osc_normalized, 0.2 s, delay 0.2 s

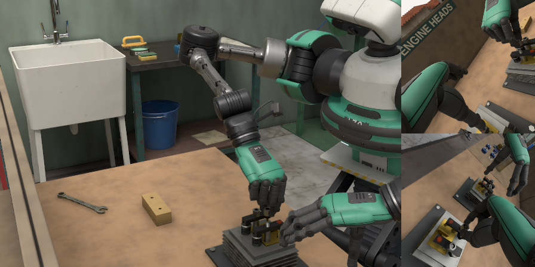R 439 13 935, 0 0 -100, 13 99 0, 2, tips 15 35 124, 16 59 125, 6 45 63, -10 43 56, -22 42 51. L 503 189 965, 24 -25 -94, -57 75 -35, 96, tips 15 12 123, 21 -106 124, 4 -106 125, -13 -107 122, -28 -104 102. Base. Camera 1060 577 1441, -58 -72 -38, -78 63 -2

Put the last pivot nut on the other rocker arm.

[-0.002, -0.001, -0.003, 0.000, 0.000, 0.000, 0.99, 0.000, 0.000, 0.000, 0.000, 0.000, 0.000, 0.000, 0.000, 0.000, 0.000, 0.000, 0.000, 0.000, 0.000, 0.000, 0.000, 0.000, 0.000, 0.000, 0.000, 0.000, -1.00, 0.000, 0.000, 0.000, 0.000, 0.000, 0.000, 0.000, 0.000, 0.000, 0.000, 0.000, 0.000, 0.000, 0.000, 0.000, 0.000, 0.000, 0.000]
